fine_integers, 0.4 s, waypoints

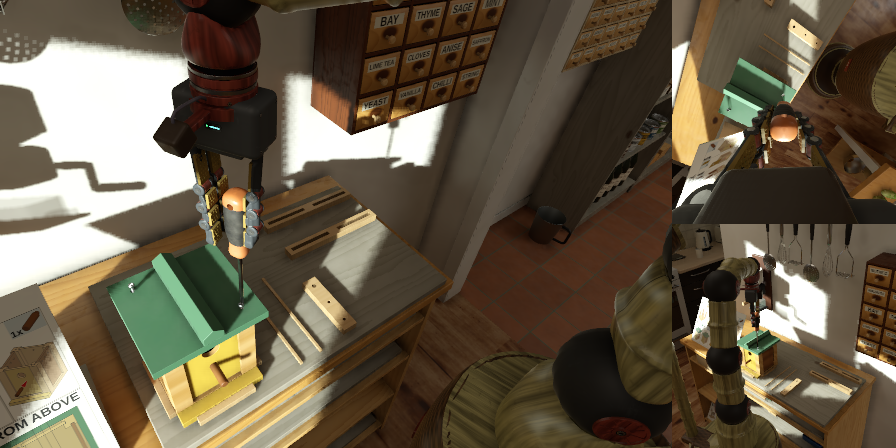R 483 184 366, -1 2 -100, -94 -34 0, 31. Base. Camera 169 435 739, 41 -62 -67, -78 -62 10
48303,18395,36582,-25626,18020,276,3062,0,0,0

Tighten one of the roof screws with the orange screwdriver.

48154,18209,36592,-30905,5366,262,0,2,4,-4
